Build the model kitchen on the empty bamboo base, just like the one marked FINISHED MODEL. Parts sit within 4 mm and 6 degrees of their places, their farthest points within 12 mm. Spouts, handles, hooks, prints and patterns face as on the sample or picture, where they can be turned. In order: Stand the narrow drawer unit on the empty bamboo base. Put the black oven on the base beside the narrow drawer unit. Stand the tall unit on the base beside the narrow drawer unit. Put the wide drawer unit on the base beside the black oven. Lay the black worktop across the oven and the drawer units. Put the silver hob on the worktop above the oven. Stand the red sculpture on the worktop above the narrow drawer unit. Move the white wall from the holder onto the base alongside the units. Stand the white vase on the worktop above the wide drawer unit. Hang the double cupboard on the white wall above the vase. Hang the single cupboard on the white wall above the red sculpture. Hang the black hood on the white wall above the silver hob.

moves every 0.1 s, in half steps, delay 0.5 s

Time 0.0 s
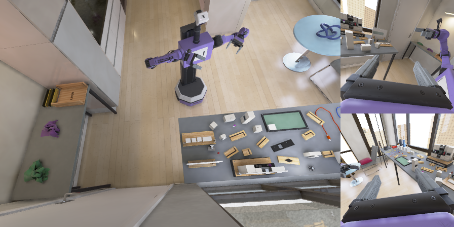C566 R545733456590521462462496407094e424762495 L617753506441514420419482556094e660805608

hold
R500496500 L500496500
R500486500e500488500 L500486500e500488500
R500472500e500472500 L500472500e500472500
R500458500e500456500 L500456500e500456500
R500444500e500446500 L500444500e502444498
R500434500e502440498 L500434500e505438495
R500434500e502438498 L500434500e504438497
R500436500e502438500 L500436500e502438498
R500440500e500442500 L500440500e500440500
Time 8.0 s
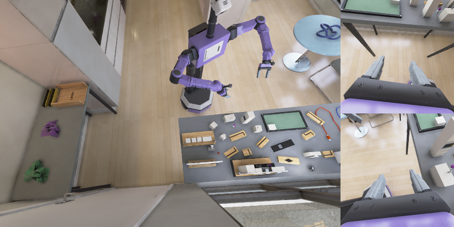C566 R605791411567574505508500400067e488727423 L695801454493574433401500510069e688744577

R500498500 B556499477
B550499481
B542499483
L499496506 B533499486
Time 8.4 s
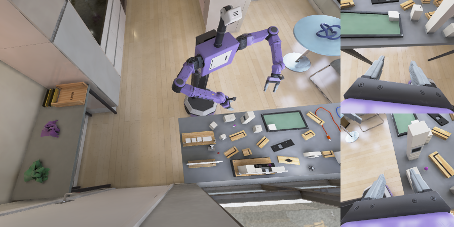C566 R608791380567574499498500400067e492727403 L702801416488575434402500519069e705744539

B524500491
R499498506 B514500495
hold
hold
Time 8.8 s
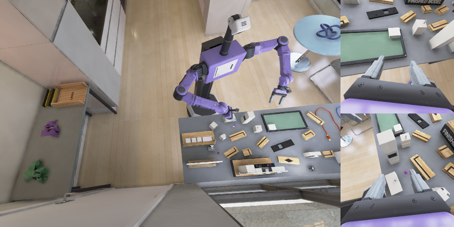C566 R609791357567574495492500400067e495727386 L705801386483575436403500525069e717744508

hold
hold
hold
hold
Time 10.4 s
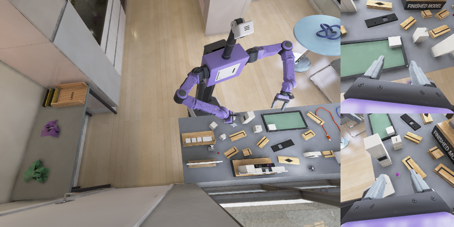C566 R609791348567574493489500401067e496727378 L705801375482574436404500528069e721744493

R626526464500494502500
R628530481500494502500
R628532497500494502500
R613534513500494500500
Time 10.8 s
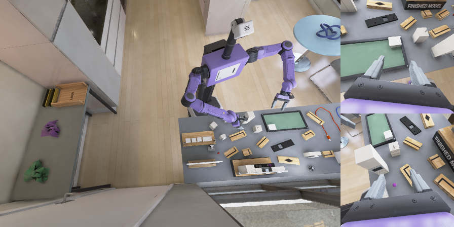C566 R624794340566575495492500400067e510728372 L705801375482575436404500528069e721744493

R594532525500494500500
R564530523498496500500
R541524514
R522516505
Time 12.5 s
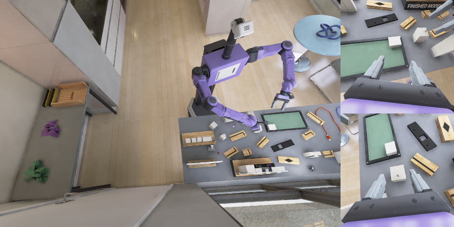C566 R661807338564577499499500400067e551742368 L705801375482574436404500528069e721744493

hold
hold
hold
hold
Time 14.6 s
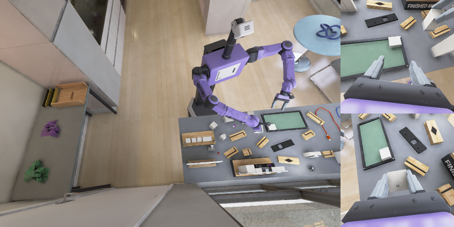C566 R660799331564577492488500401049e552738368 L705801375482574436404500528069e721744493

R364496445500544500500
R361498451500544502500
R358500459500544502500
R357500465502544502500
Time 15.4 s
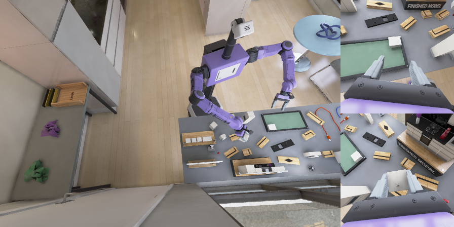C566 R620790311554576465446500416049e524720370 L705801375482574436404500528069e721744493

R353500496502542500500
R352500502502542502500
R354500507500542502500
R351500510500540502500
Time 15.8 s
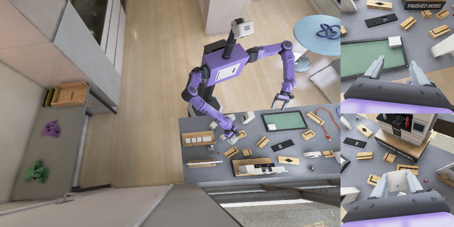C566 R597790306545576453428500431049e511715375 L705801375482574436404500528069e721744493

R352502517500540502500
R354506523500538502500
R357516527500538502500
R361530530500536502500
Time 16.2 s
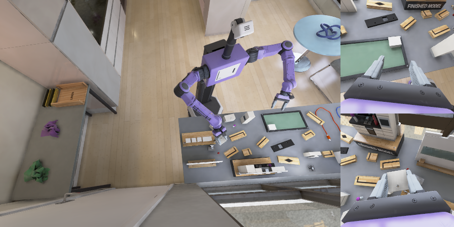C566 R574789306533577445414501449049e498712383 L705801375482574436404500528069e721744493

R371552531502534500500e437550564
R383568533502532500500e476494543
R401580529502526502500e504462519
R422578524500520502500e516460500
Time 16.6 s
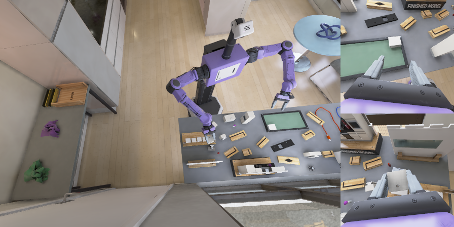C566 R550790308520576439405500469049e484715393 L705801375482574436404500528069e721744493

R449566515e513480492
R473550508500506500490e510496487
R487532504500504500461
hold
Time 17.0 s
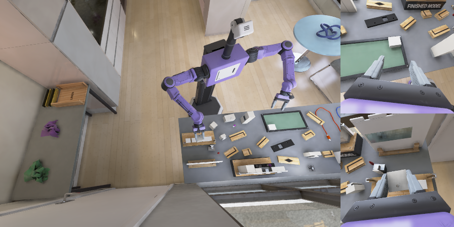C566 R530798313510576436401501486049e473722404 L705801375482574436404500528069e721744493

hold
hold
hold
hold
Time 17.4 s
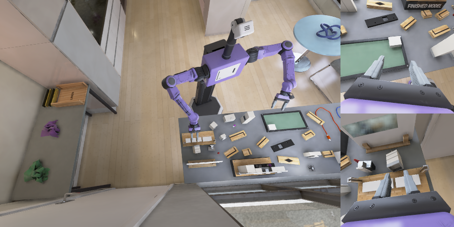C566 R522808315505576436400501493021e475718403 L705801375482574436404500528069e721744493

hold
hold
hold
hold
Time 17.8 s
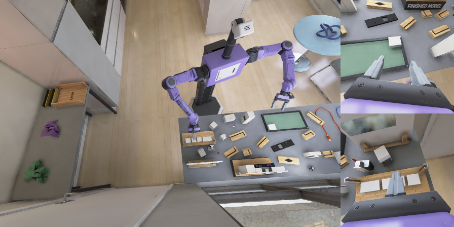C566 R522809316504576436400500494000e475718403 L705801375482574436404500528069e721744493

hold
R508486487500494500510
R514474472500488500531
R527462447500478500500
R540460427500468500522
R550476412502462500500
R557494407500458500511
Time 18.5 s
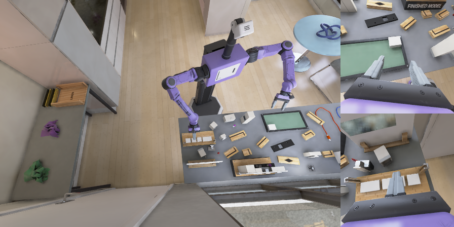C566 R522809316504576436400500494000e475718403 L705801375482574436404500528069e721744493

R554516416498464500500
R544530431498470498503
R528530453498480498500
R514524472498486498500
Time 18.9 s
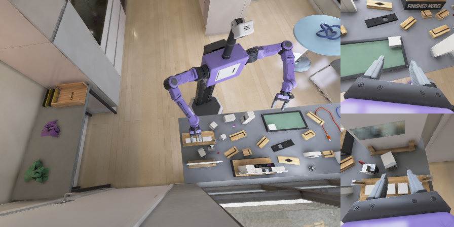C566 R526804307512577437402500482053e479714399 L705801376482574436404500528069e721744493

R506516485
R503510492
hold
hold
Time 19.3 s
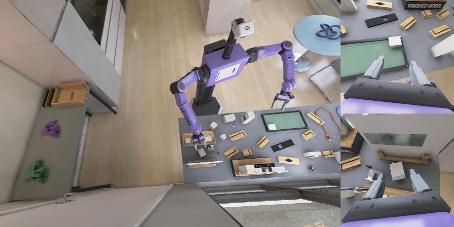C566 R534807295523577441407500463067e491712388 L705801375482575436404500528069e721744493

hold
hold
R503520492
R506540485500498502500
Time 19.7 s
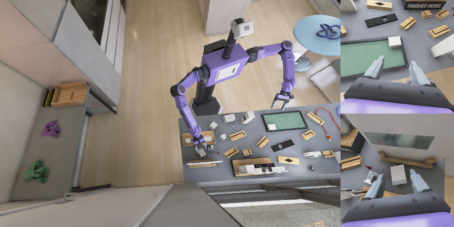C566 R536809292527577441409501459067e492717385 L705801375482574436404500528069e721744493

R514560474
R517566464
R515558466
R512542471
R506524483
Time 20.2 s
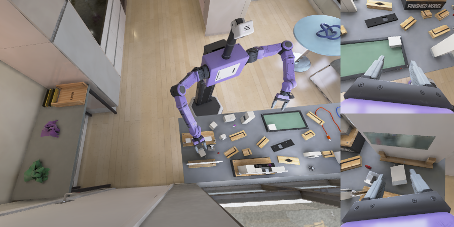C566 R536810291527576441409501459067e492718384 L705801375482574436404500528069e721744493

R504514488
R503506494
hold
hold
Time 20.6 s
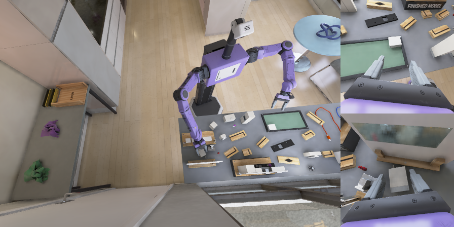C566 R538820287526577442409500458067e497725378 L705801375482575436404500528069e721744493

hold
hold
R500500500500500500460
R500500500500500500460
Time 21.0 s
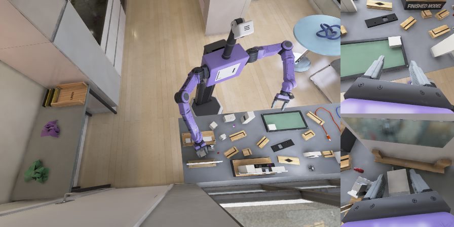C566 R539823284526577442409500458067e498728376 L705801375482574436404500528069e721744493

R500500500500500500460
R500500500500500500490
R500488500500500500490
R500468500500500500490
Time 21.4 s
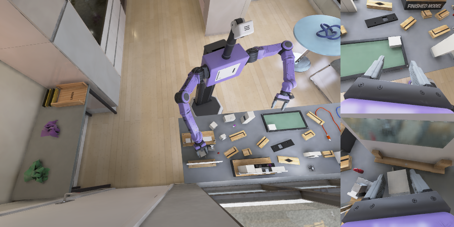C566 R539823284527577441409500458062e498729376 L705801375482574436404500528069e721744493

R493440507500498500500
R485418520500490500500
R470422544500480500500
R458444575500468500500
R448472602500460500500
R447488622500458498500
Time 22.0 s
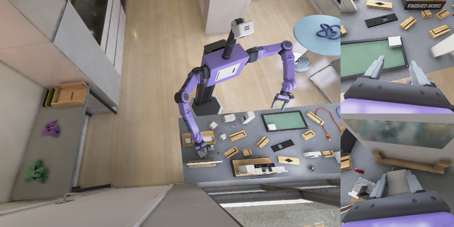C566 R539822284526577442409500458049e498728377 L705801375482575436404500528069e721744493

R461496628502458498500
R480500622502462498500e423678639
R491500616500466498500e457676627
R489500615500470498500e481654625
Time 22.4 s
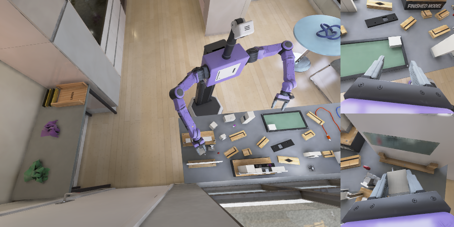C566 R535810289531577444413499451049e486726386 L705801375482574436404500528069e721744493

R479500624500472500500
R476498636500472500500
R477498642500472502500
R479502644502472502500
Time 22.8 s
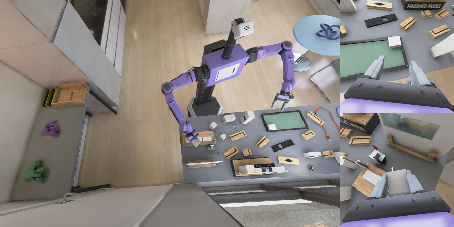C566 R527808308542577452425500433049e468744407 L705801375482574436404500528069e721744493

R483510641502474502500
R489532615502478500500
R495554584502484500500
R498558548
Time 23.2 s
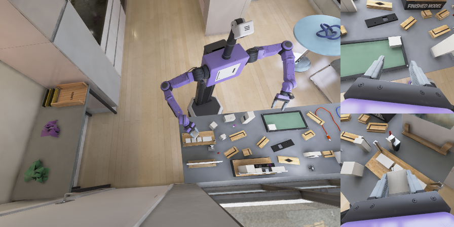C566 R525808327550576459437500422049e465766427 L705801375482575436404500528069e721744493

R499550524
R499534510
R499520504
R500510502
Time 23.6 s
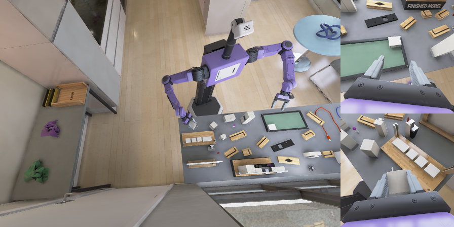C566 R522810349555577467449499414049e467772447 L705801375482574436404500528069e721744493

hold
hold
hold
hold
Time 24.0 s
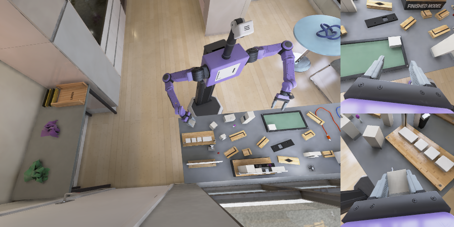C566 R522818355556577470452500412049e468772453 L705801375482575436404500528069e721744493

R500504500
R500508500
R500512500
R500514498
R500514498
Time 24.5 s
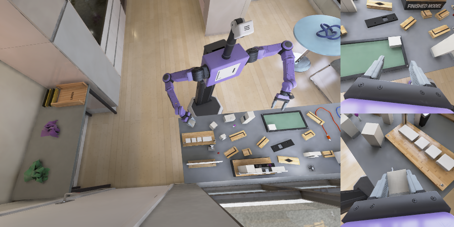C566 R522819355556577470452500412049e468773453 L705801375482574436404500528069e721744493

R500514498
R500514500500498500500
R500512500
hold
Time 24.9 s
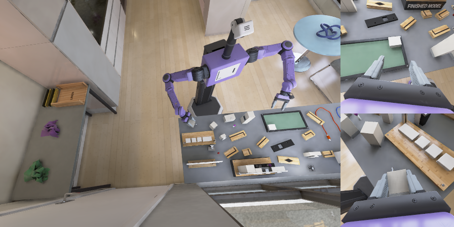C566 R522821355556577470452500412049e468773453 L705801375482574436404500528069e721744493

hold
R500504500500500500500
hold
hold
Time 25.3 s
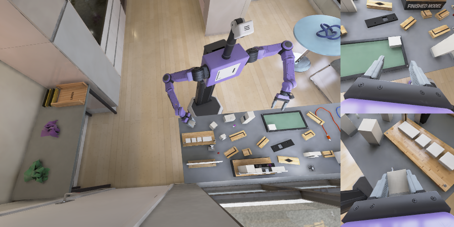C566 R522823355556577470453500412049e468773452 L705801375482574436404500528069e721744493

R500500500
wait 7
R500500500500500500513
hold
hold
hold
R500498500
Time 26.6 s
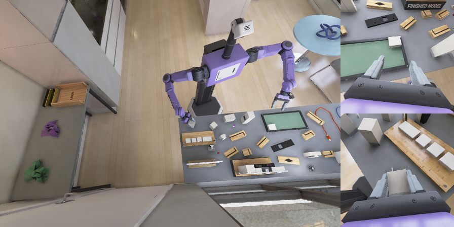C566 R522823355557577470453500412049e468773452 L705801375482574436404500528069e721744493

R494484503
R487466508
R478442513502500502500
R474422515505500507500
R480432511510500517500
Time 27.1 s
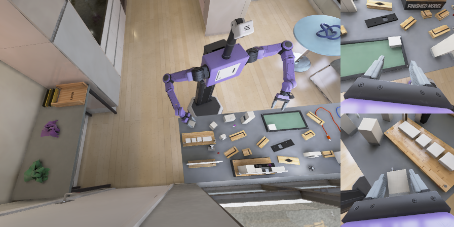C566 R522823355557577470453500412062e468773452 L705801375482574436404500528069e721744493

R494456503516500530500
R506484497519500537500
R513500492523500541503
R515508490522500543500
